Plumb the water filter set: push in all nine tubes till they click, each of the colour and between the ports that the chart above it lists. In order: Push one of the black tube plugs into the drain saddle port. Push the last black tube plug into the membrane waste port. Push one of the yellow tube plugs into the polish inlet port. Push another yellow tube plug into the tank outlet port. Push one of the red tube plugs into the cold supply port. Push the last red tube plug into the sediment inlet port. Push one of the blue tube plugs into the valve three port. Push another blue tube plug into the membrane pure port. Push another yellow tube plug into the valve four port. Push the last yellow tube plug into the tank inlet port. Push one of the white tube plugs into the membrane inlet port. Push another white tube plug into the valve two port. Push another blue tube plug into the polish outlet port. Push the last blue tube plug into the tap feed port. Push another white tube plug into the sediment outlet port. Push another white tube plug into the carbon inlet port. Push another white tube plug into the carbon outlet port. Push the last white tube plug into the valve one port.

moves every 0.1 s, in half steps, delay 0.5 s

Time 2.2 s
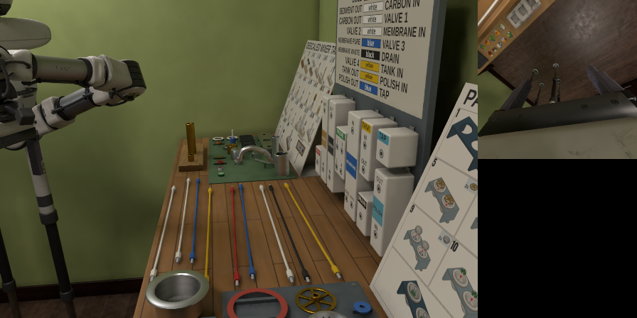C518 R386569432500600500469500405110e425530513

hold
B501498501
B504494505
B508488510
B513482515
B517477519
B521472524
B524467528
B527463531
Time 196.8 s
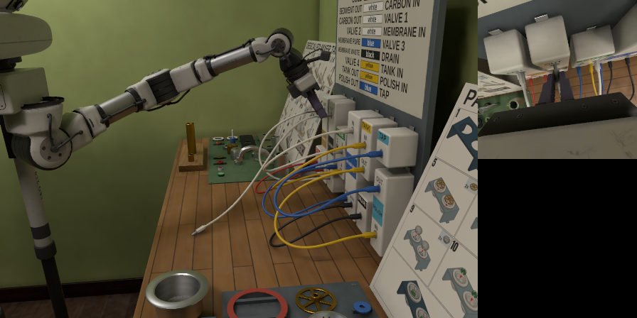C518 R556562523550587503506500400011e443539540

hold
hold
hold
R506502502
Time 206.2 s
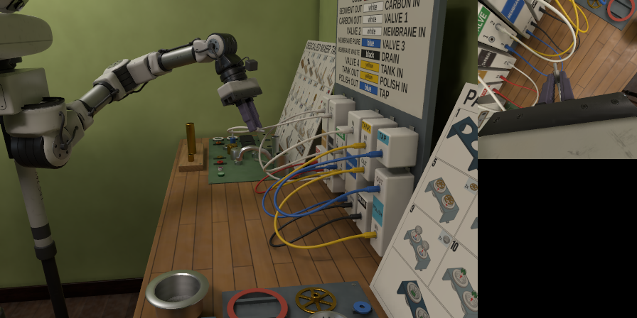C518 R511564500536588470439499421011e411532559

R598554514503458499500
R578544510503478499500
R550530505
R525516502
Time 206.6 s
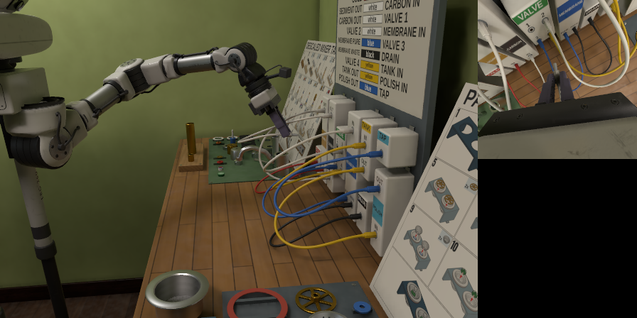C518 R532571506549586489480499402011e421532554

R508508501
hold
hold
hold
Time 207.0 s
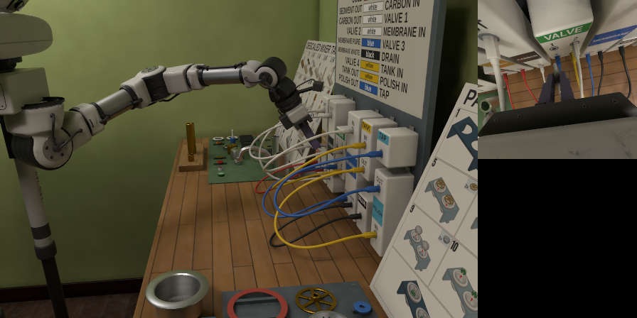C518 R551580508551586503506500400011e437537545

hold
hold
R506496496
R514494493
R516494493e515494484
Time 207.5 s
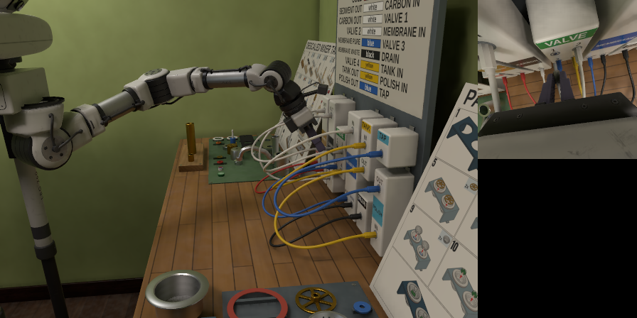C518 R553582508551586503506500400011e440539543

R516498498e512492486
R519498501e514498486
R521498502
R514500502
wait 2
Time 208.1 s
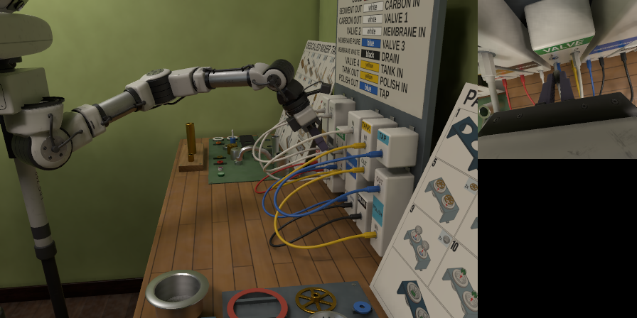C518 R555581507551586503506500400011e442538542

R511500500
R519500501
R523500501
R523502501
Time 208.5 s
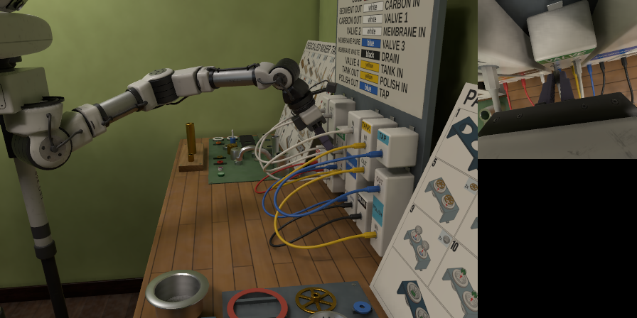C518 R558580508551586503506500400011e444538539

R522502500
hold
hold
R504502500
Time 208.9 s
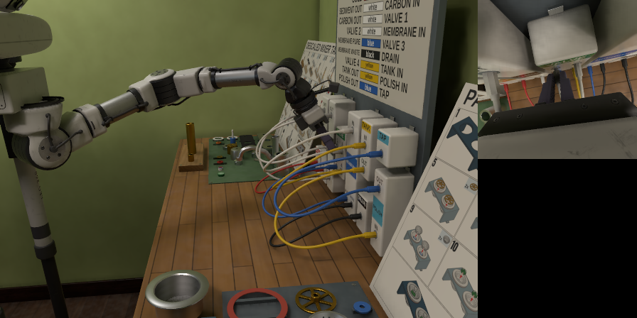C518 R559580508550587503506500400011e445539538

R496502498
R496502500
hold
R496500498
hold
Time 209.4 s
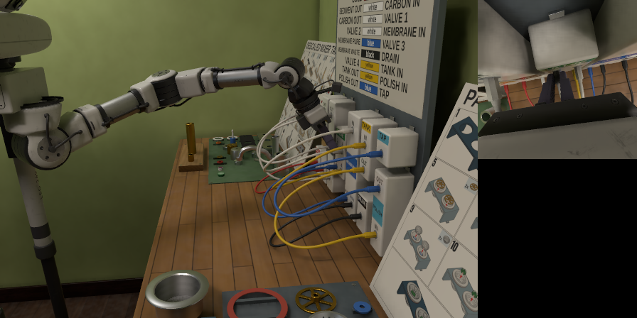C518 R560580508549587503506500400011e447539537

R500500500500500500500
hold
hold
hold
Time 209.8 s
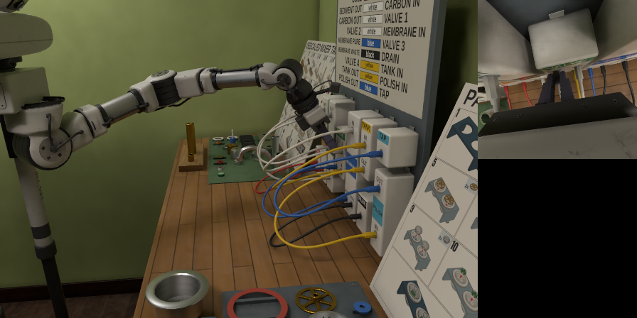C518 R560580508551586503506500400011e446539538

R500500500500500500510
R500500500500500500509
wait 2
R497498501
R486490498499500502500
R467480497
R441468496
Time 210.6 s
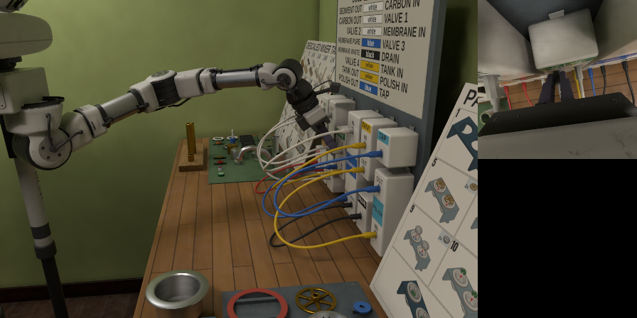C518 R560580508552586503506500400011e446539538

R418458495e440462541
R399452494e426456545
R386456493499500502500e426480550
R382462493e428498551
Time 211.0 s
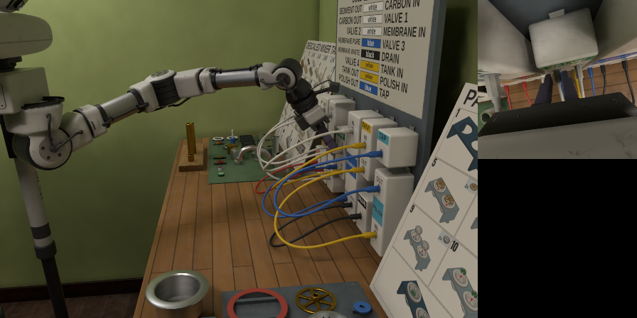C518 R559580508551586503506500400020e445539539

R379468494500500504540e424492545
R378472492500500504540e418482538
R376476491499500502540e413482534
R376482493499500502540e412488531
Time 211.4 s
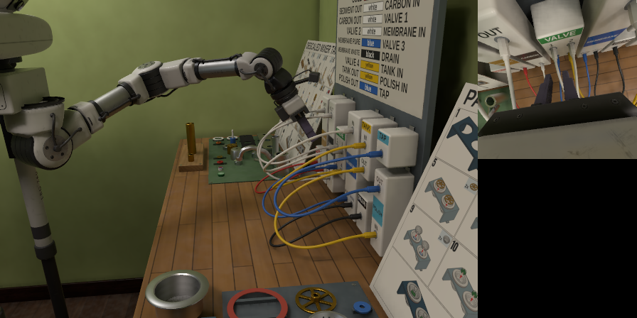C518 R544572507551586503506500400020e434532546

R376486493498500504540e411492527
R383492491498500504537e416498522
R393498493e423506519
R418500495e441506513
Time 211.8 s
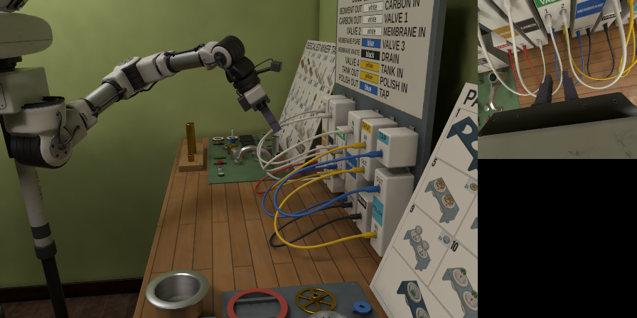C518 R519565505550586504506501400020e418530556

R443502496
R468502498
hold
hold
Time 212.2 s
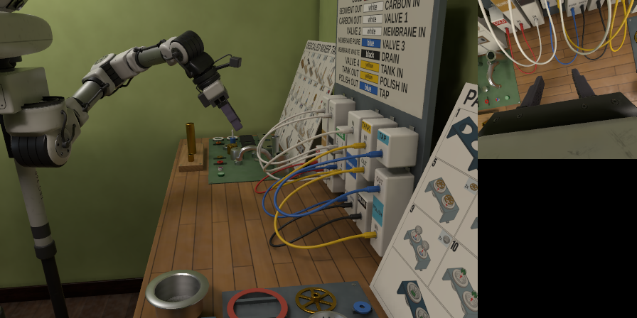C518 R495561504550587503507500400060e399528561

hold
hold
hold
hold
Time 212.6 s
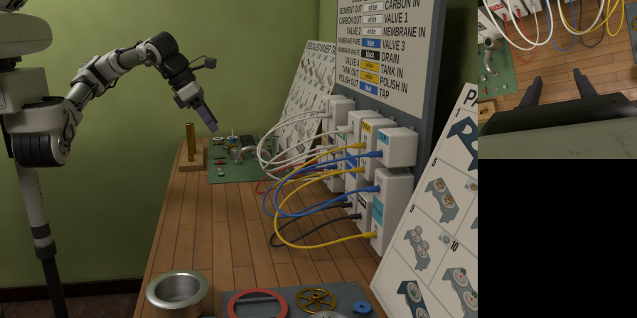C518 R482562503550587503507500400060e389530563

hold
hold
hold
hold
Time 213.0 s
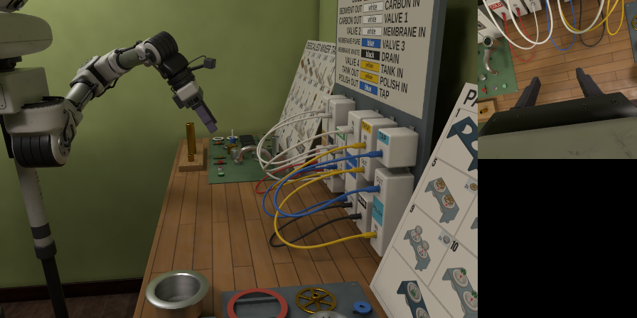C518 R481562503549587503506500400070e389530564

hold
hold
hold
hold
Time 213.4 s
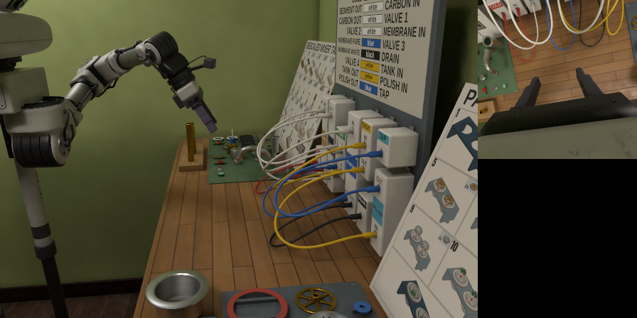C518 R481562503549587503506500400070e389530563

hold
hold
hold
hold
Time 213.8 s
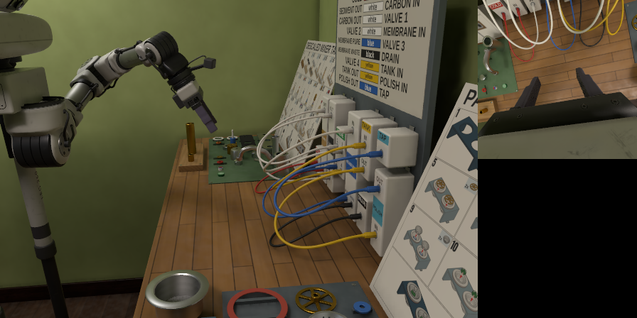C518 R481562503549587503506500400070e389530563

done
